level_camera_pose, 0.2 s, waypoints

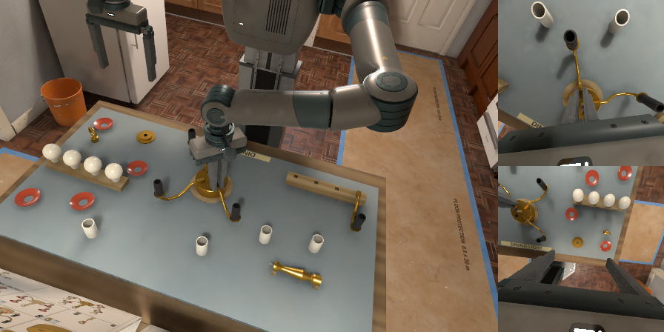R -266 504 781, 0 100 0, -95 0 30, 128. L -14 701 573, 1 100 -1, -89 0 -46, 10. Base. Camera 757, 8 73 68, 99 -10 0
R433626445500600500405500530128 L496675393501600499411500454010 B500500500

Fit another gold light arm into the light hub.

L496675393501600499411500454034
